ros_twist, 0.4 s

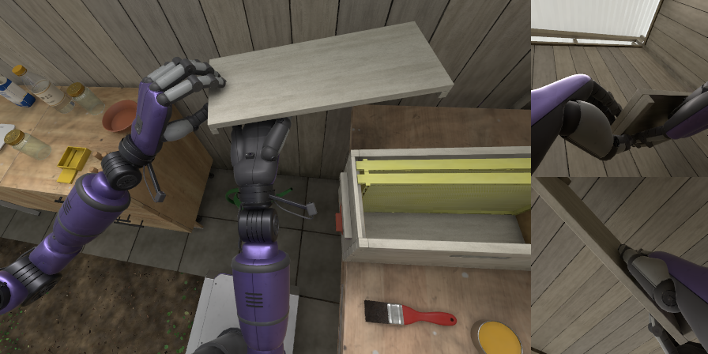R 717 -165 1308, 40 16 90, 91 4 -41, 52, tips 97 182 130, 47 251 169, 7 268 178, -31 253 170, -69 211 155. L 756 -43 1217, 69 -68 -24, -17 17 -97, 34, tips 27 -57 217, 37 -118 219, 7 -118 219, -22 -115 213, -48 -117 191. Camera 330 -322 1684, 39 21 -90, 17 -97 -15

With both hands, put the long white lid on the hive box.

right_twist: {linear: {x: 0.000, y: 0.000, z: 0.055}, angular: {x: 0.00, y: 0.00, z: 0.00}}
right_gripper: {position: 0.051}
right_thumb: {thumb_x: 0.000, thumb_y: 0.000, thumb_z: 0.000}
right_index: {index_x: 0.000, index_y: 0.000, index_z: 0.000}
right_middle: {middle_x: 0.000, middle_y: 0.000, middle_z: 0.000}
right_ring: {ring_x: 0.000, ring_y: 0.000, ring_z: 0.000}
right_little: {little_x: 0.000, little_y: 0.000, little_z: 0.000}
left_twist: {linear: {x: 0.000, y: -0.003, z: 0.055}, angular: {x: 0.00, y: 0.00, z: 0.00}}
left_gripper: {position: 0.019}
left_thumb: {thumb_x: 0.000, thumb_y: 0.000, thumb_z: 0.000}
left_index: {index_x: 0.000, index_y: 0.000, index_z: 0.000}
left_middle: {middle_x: 0.000, middle_y: 0.000, middle_z: 0.000}
left_ring: {ring_x: 0.000, ring_y: 0.000, ring_z: 0.000}
left_little: {little_x: 0.000, little_y: 0.000, little_z: 0.000}
